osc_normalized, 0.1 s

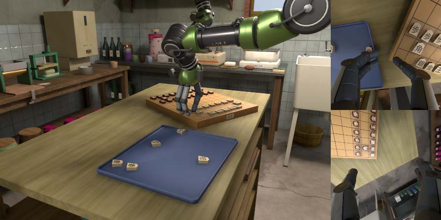R 745 -199 250, 26 0 -96, 96 -11 26, 126, tips 0 -75 146, 12 74 147, -12 74 147. L 537 184 71, 0 0 -100, -8 -100 0, 30, tips 0 24 145, 12 -23 146, -12 -23 147. Base. Camera 81 911 349, 58 -75 -31, -79 -61 -1

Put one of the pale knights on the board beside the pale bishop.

[0.000, 0.000, 0.000, 0.000, 0.000, 0.000, -1.00, 0.000, 0.000, 0.000, 0.000, 0.000, 0.000, 0.000, 0.000, 0.000, -0.006, 0.151, -0.006, -0.001, 0.004, -0.025, 0.52, 0.000, 0.000, 0.000, 0.000, 0.000, 0.000, 0.000, 0.000, 0.000, 0.000, 0.000, 0.000]
